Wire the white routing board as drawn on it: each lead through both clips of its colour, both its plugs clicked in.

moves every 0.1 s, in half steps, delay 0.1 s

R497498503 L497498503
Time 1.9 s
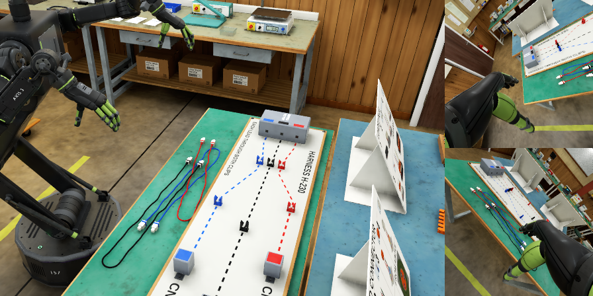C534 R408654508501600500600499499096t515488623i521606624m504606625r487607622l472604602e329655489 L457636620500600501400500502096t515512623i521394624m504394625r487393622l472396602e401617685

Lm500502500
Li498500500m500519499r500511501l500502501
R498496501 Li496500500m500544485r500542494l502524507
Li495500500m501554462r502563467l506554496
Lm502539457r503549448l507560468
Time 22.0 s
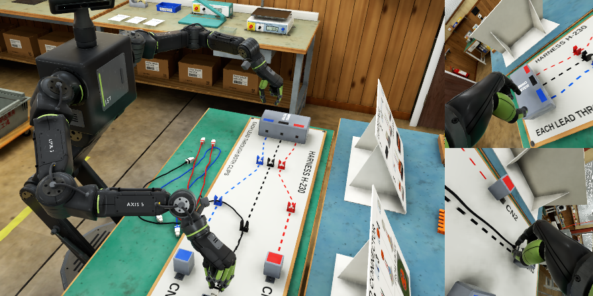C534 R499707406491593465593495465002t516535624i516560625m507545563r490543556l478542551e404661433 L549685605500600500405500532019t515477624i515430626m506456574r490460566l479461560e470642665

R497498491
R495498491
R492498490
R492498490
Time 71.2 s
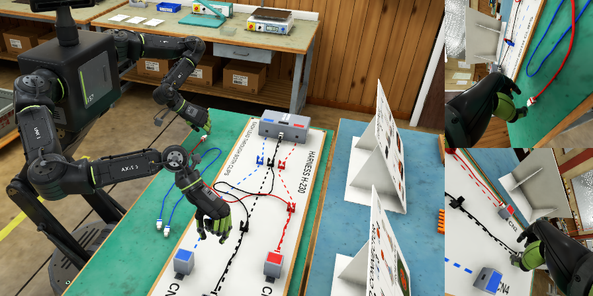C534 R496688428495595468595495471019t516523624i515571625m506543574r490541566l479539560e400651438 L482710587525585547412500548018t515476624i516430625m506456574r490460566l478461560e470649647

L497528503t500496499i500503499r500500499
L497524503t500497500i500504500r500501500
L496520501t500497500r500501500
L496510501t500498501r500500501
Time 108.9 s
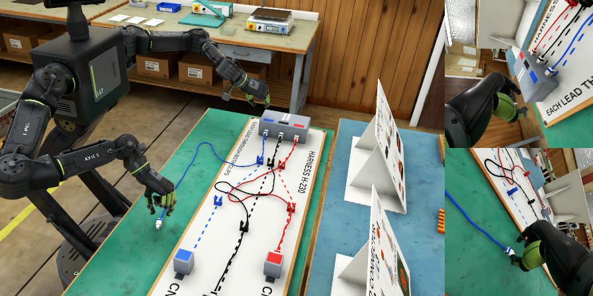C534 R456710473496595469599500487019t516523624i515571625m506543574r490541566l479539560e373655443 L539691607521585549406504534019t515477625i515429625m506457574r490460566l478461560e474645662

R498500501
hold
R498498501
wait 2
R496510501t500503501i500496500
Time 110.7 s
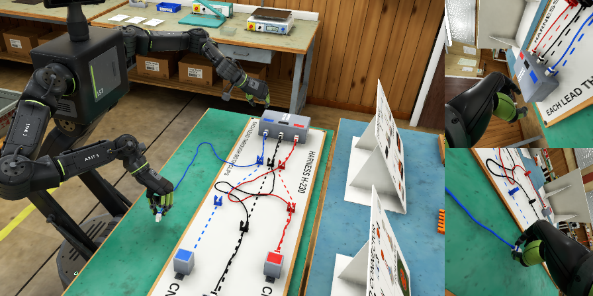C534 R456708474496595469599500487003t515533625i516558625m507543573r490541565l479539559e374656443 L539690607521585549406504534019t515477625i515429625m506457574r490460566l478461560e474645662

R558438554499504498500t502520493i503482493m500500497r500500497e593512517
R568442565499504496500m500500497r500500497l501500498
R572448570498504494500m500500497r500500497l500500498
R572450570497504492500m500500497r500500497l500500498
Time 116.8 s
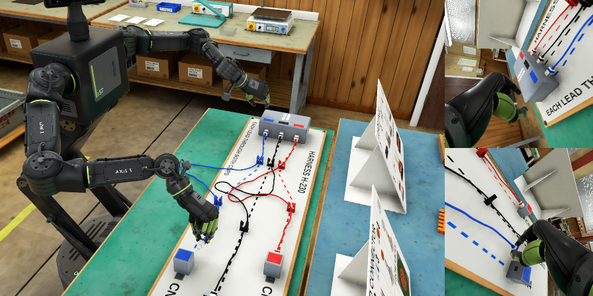C534 R490703441497595469596494473003t518534624i516558625m507545563r490543556l478542551e392654446 L539691607521585549406504534019t515477625i515429625m506457574r490460566l478461560e474644662

hold
hold
R483506500501492504500
R468516499503486509500t499518494
R461518499504486511500
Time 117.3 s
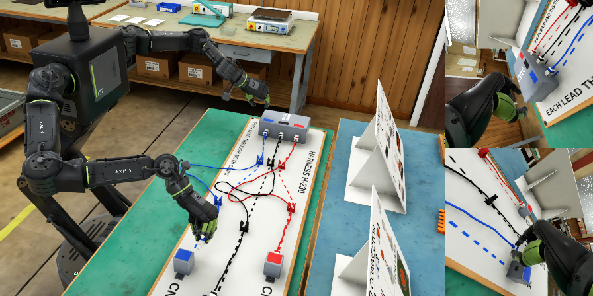C534 R489703441497595470597495475003t518534624i516558625m507545563r490543556l478542551e391654446 L539691608521585549406504534019t515477625i515429625m506457574r490460566l478461560e474644662

R467516501505486509500
R481508500
R494500500501498502500
hold
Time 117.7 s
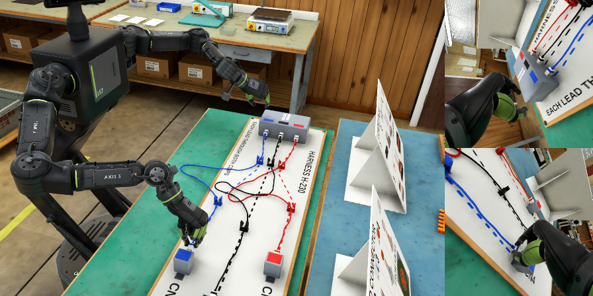C534 R482707440494596472599502484003t516533624i516558625m507545563r490543556l478542551e386653444 L539690607521585549406504534019t515477625i515429625m506457574r490460566l478461560e474644662

hold
hold
R500498500499512498500
R500498500499522496500
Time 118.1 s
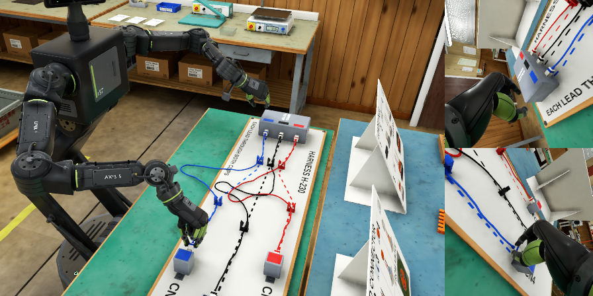C534 R482707440493596472599502484003t516533624i516558625m507545563r490543556l478542551e386653444 L539691607521585549406504534019t515477625i515429625m506457574r490460566l478461560e474644662

R498498501499516496500
R497498499
R496498495
R495498491
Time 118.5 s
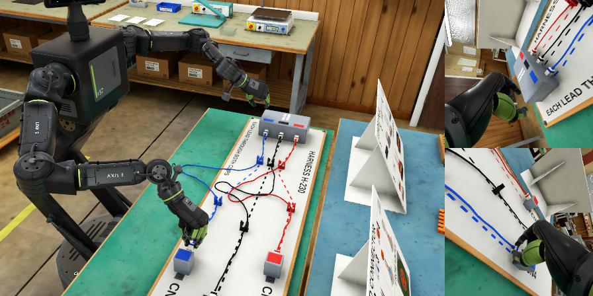C534 R482707440492596472596500474003t516533624i516558625m507545563r490543556l478542551e387654445 L539691607521585549406504534019t515477625i515429625m506457574r490460566l478461560e474644662

R492498490
R492498490
R491500488
R491502486t499519493
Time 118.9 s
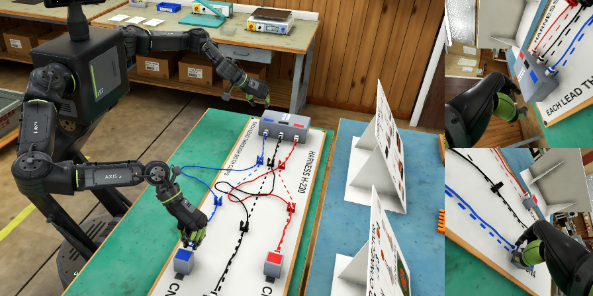C534 R481707438493596472597500474003t516533624i516557625m507545563r490543556l478542551e386654444 L539691608521585549406504534019t515477625i515429625m506457574r490460566l478461560e474644662

R491502486
hold
R492500490
hold
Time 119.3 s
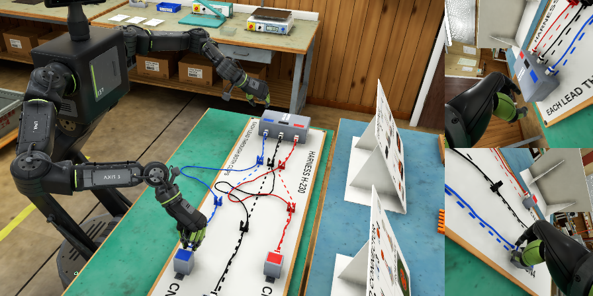C534 R481707438493596473597500474003t516534624i516558625m507545563r490543556l478542551e385654444 L539691608521585549406504534019t515477625i515429625m506457574r490460566l478461560e474644662

hold
R489502487t499522492i504478490
R487502481t501533484i507467482l500500501
R486502478t502536482i507465480
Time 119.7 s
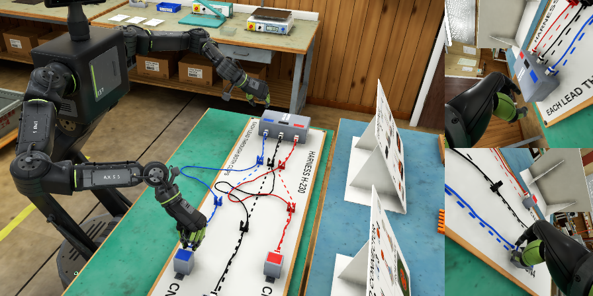C534 R481707438493596473597500475003t516534624i517557625m507545563r490543556l478542551e385653444 L539691608521585549406504534019t515477625i515429625m506457574r490460566l478461560e474644662

R485502476
R486502473
R486504473i506465479l501500500
R486504473
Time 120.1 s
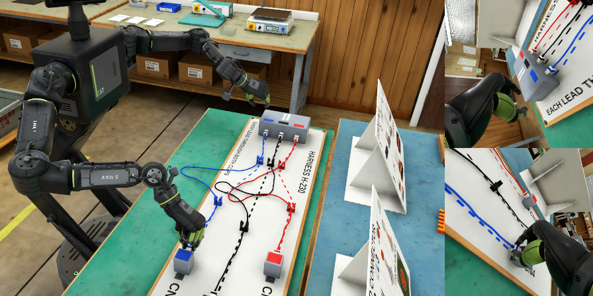C534 R481707437494596473597499475002t517535624i517558625m507545563r490543556l478542551e384653444 L539691608521585549406504534019t515477625i515429625m506457574r490460566l478461560e474644662

R485506476
hold
hold
hold
hold
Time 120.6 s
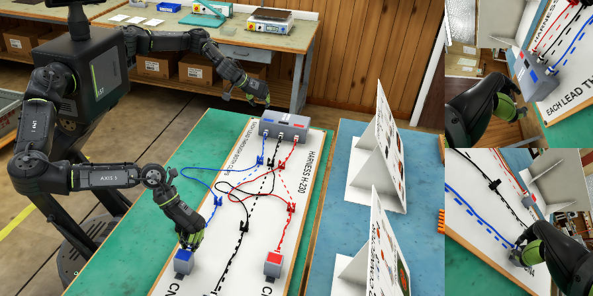C534 R480707436494596473597499475002t518535624i517558625m507545563r490543556l478542551e384653444 L539691608521585549406504534019t515477625i515429625m506457574r490460566l478461560e474644662

R493502492t499534483i506464479
R497498503e511496500
R498498507
R499498509t501527489i505471486
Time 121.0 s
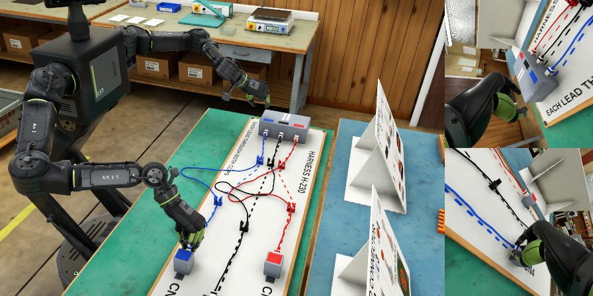C534 R480707437493596472597500474002t516535624i516558625m507545563r490543556l478542551e384653444 L539691607521585549406504534019t515477625i515429625m506457574r490460566l478461560e475645662

Rt501509497i502490496
R497498503t501499500i500501500
Rt501497500i500503500
R499498503t501495500i500504500
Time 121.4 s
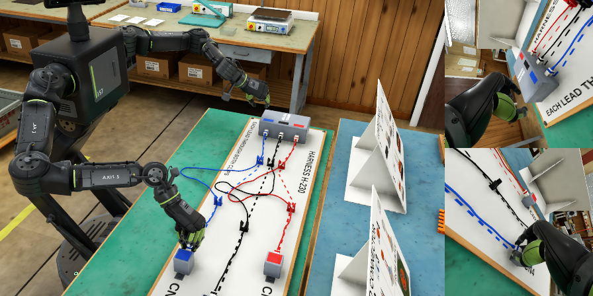C534 R480707437492596472596500474005t515533624i516561626m507545563r490543556l478542551e385653444 L539690607521585549406504534019t515477625i515429625m506457574r490460566l478461560e474645662

R498496501t500488500i499510499m500498503r500500503l501498502
R499492503t500491500i499510499m500499504r500499504l501497503
R503478508t499495500i499506500m500499508r500498507l500498505
R505460513m500499507
